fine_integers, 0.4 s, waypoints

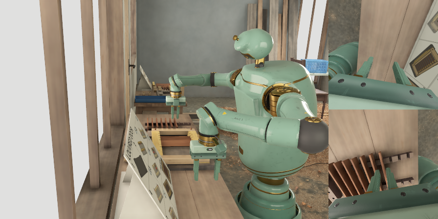R 431 -398 60, 0 -1 -100, -100 -1 0, 18. L 399 362 84, 0 0 -100, 100 1 0, 56. Base. Camera 598 1220 553, -6 -96 -27, -100 6 2
43051,-39827,5962,22344,-22048,96,1802,39911,36205,8372,-22117,-22302,22,5585,0,0,0

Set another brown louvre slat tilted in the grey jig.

42987,-39725,3999,22330,-22077,100,1802,39902,36224,8370,-22123,-22314,10,5585,-5,-9,1
